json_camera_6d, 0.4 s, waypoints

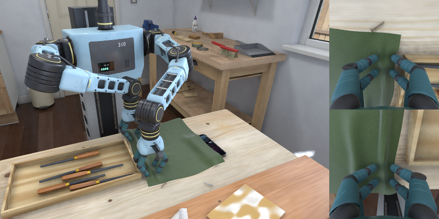R -133 107 964, -1 88 47, -92 18 -36, 26, tips 19 -22 131, 19 20 130, -19 20 130, -19 -21 130. L -48 201 785, -1 88 47, -92 18 -36, 26, tips 19 22 131, 19 -20 130, -19 -20 130, -19 20 130. Base. Camera 561, 1 -88 -47
{"right": {"position": [-0.133, 0.107, 0.964], "rotation": [0.398, 0.432, -0.809, -0.917, 0.178, -0.356], "gripper": 0.026, "thumb": [0.019, -0.022, 0.131], "index": [0.019, 0.020, 0.130], "middle": [-0.019, 0.020, 0.130], "ring": [-0.019, -0.021, 0.130]}, "left": {"position": [-0.048, 0.201, 0.785], "rotation": [0.403, 0.434, -0.806, -0.915, 0.177, -0.362], "gripper": 0.026, "thumb": [0.019, 0.022, 0.131], "index": [0.019, -0.020, 0.130], "middle": [-0.019, -0.020, 0.130], "ring": [-0.019, 0.020, 0.130]}, "base": [0.000, 0.000, 0.000]}

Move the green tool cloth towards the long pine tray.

{"right": {"position": [-0.134, 0.080, 0.948], "rotation": [0.398, 0.433, -0.809, -0.917, 0.175, -0.357], "gripper": 0.023, "thumb": [0.019, -0.022, 0.131], "index": [0.019, 0.022, 0.131], "middle": [-0.019, 0.023, 0.131], "ring": [-0.019, -0.022, 0.132]}, "left": {"position": [-0.049, 0.174, 0.770], "rotation": [0.402, 0.434, -0.806, -0.915, 0.177, -0.361], "gripper": 0.026, "thumb": [0.019, 0.022, 0.131], "index": [0.019, -0.021, 0.131], "middle": [-0.019, -0.022, 0.131], "ring": [-0.019, 0.021, 0.131]}, "base": [0.000, 0.000, 0.000]}
